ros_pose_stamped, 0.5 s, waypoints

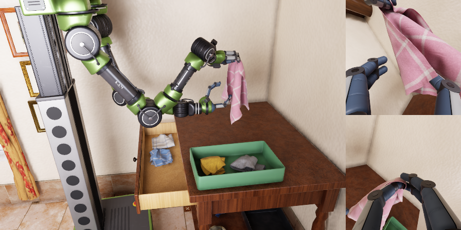R 715 -84 1238, 94 27 -19, 33 -75 57, 0, tips 0 -6 146, 12 2 147, -12 4 147. L 679 -29 1066, 84 24 48, 53 -59 -62, 67, tips 0 42 146, 12 -42 147, -12 -42 147. Base. Camera 256 -1214 1542, 12 89 -43, 99 -16 -5
right_pose: {position: {x: 0.7154, y: -0.0838, z: 1.2379}, orientation: {x: 0.696, y: 0.334, z: 0.626, w: 0.108}}
right_gripper: {position: 0.0000}
right_thumb: {thumb_x: 0.0000, thumb_y: -0.0057, thumb_z: 0.1460}
right_index: {index_x: 0.0115, index_y: 0.0023, index_z: 0.1473}
right_middle: {middle_x: -0.0115, middle_y: 0.0044, middle_z: 0.1470}
left_pose: {position: {x: 0.6789, y: -0.0292, z: 1.0662}, orientation: {x: -0.492, y: 0.126, z: -0.742, w: 0.438}}
left_gripper: {position: 0.0665}
left_thumb: {thumb_x: 0.0000, thumb_y: 0.0418, thumb_z: 0.1458}
left_index: {index_x: 0.0115, index_y: -0.0420, index_z: 0.1470}
left_middle: {middle_x: -0.0115, middle_y: -0.0416, middle_z: 0.1467}
base: {forward: 0.0000, left: 0.0000, turn_left: 0.000}

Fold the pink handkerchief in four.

right_pose: {position: {x: 0.7150, y: -0.0834, z: 1.2382}, orientation: {x: 0.693, y: 0.334, z: 0.630, w: 0.109}}
right_thumb: {thumb_x: 0.0000, thumb_y: 0.0116, thumb_z: 0.1369}
right_index: {index_x: 0.0115, index_y: -0.0112, index_z: 0.1399}
right_middle: {middle_x: -0.0115, middle_y: -0.0088, middle_z: 0.1402}
left_pose: {position: {x: 0.6822, y: -0.0341, z: 1.0605}, orientation: {x: -0.492, y: 0.126, z: -0.742, w: 0.437}}
left_gripper: {position: 0.0464}
left_thumb: {thumb_x: 0.0000, thumb_y: 0.0272, thumb_z: 0.1445}
left_index: {index_x: 0.0115, index_y: -0.0302, index_z: 0.1461}
left_middle: {middle_x: -0.0115, middle_y: -0.0299, middle_z: 0.1458}
base: {forward: 0.0007, left: -0.0001, turn_left: 0.000}
